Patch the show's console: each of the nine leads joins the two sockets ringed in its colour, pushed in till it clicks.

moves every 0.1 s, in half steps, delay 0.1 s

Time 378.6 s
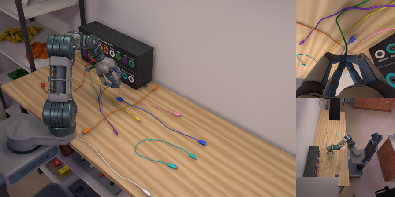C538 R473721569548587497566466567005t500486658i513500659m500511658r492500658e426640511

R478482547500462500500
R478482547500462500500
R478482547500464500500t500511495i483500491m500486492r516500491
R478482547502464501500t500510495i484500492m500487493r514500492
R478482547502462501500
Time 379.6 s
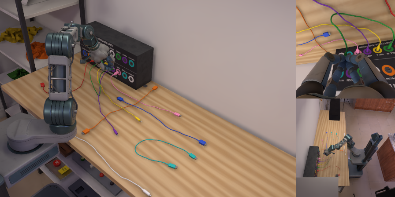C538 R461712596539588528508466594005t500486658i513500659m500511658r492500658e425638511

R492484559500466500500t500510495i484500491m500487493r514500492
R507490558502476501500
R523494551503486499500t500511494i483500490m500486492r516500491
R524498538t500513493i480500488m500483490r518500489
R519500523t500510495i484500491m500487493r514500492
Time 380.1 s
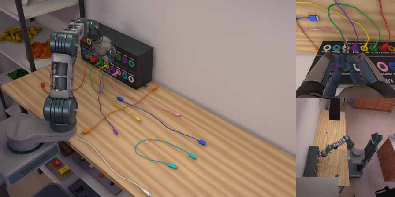C538 R462708611531588537484466593005t500486658i513500659m500511657r492500658e428641518

R510498511
R504498505500500500500
hold
hold
hold
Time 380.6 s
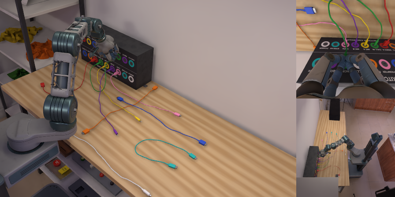C538 R464708614531587538484466593005t500486658i513500659m500511658r492500658e429642521

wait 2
R504500505499500502500
R508500510498498503500
R509500512496498502500
R510500511497498501500
R506500509
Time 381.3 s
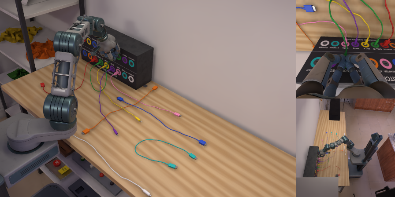C538 R466708616529588537483467593005t500486658i513500659m500511658r492500658e430643523

R507500507503500499500
R505500508505500496500
R505500508509500494500
R506498506510500492500t500511494i483500490m500486492r516500491
R507498504509500494500t500513493i480500489m500483490r518500489
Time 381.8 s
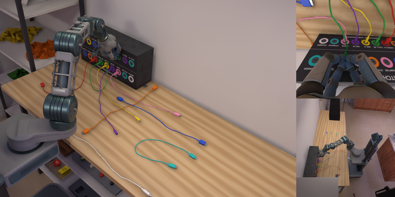C538 R467708618531586540482464592005t500486658i513500659m500511658r492500658e430643524

Rt500515492i477500487m500480488r521500487
Rt500516491i475500485m500478486r523500485
Rt500518489i473500482m500476484r526500482
R503500502t500520488i470500480m500474482r528500480
hold
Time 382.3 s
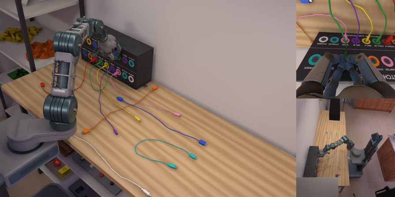C538 R468708618533585542481462591005t500486658i512500659m500510657r492500658e430643523

Rt500518489i472500481m500476483r525500482
Rt500509494i485500489m500488491r512500490
Rt500495498i503500496m500506498r492500497
R503498502t500489500i512500499m500515501r483500500
Rt500488501i514500501
Rt500492501r489500502
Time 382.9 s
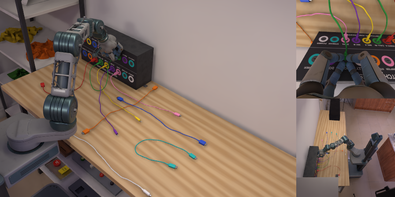C538 R468708619533584542481462591015t500482656i515500656m500516656r486500656e430643523

Rt500498500i504500500m500506501r492500502
Rm500505501r492500502
Rm500505501r491500502
Rm500505502r491500503
R503498502m500505502r490500503
R503496502m500506502r490500503
Rr489500504
Rr489500504
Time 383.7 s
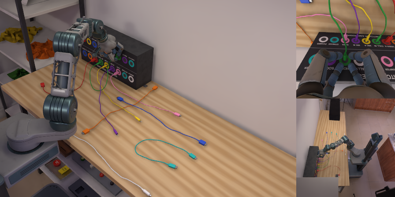C538 R467708618533585542481462591030t500475657i525500657m500524657r478500656e430643522

R505498503503502499500r489500504
R505498503508502495500r488500504e500508493
R503500502512502491500
R503500499517502487500m500505502r487500504
R501502498522504483500
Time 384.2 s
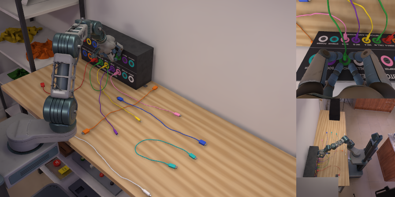C538 R467708618536582545481459589032t500475657i525500657m500525657r477500657e429643520

R500504496527504479500r488500504
R500506496528504477500
R500506496525504478500m500502500
R499506497522504483500m500498499
R499506497517502487500m500497499r493500502
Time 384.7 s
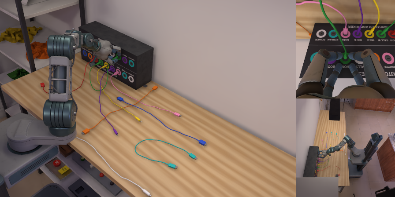C538 R467709617551562560474445579035t500475657i525500657m500529659r471500659e425642514

R499504497510500492500m500497499r496500501
hold
R500500500501500498500r501500500
Rr502500499
Rr503500499
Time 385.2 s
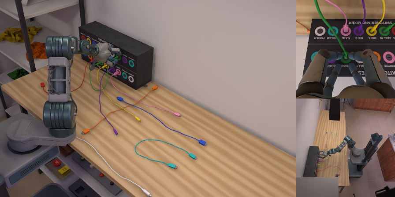C538 R467709617555553564471440575032t500475657i525500657m500526657r468500660e423643514

Rr505500498
Rr505500498
Rr504500499
R501502503
Rt500504500i496500500m500495500r505500500
Rr505500500
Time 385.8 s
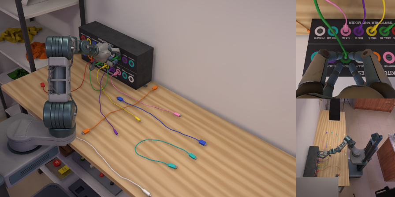C538 R467709617555553564471440575032t500475657i525500657m500526657r474500658e423643514

R500500500t500504500m500495500r506500500
Rt500505500i496500501m500495500r506500500
Rt500505500i496500501m500495500r506500500
Rt500499500i495500500m500495500r506500500
Ri501500500m500495500r506500500
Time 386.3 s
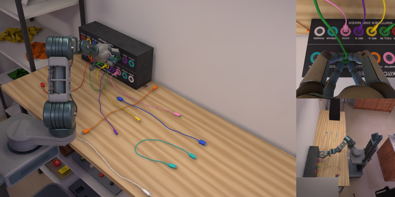C538 R467710617555553564471440575019t500481658i520500658m500518657r482500658e423643514

R500500500i501500499m500495500r506500500
Rm500495500r506500500
Rm500495500r506500500
Rm500494500r506500499
Rm500494499
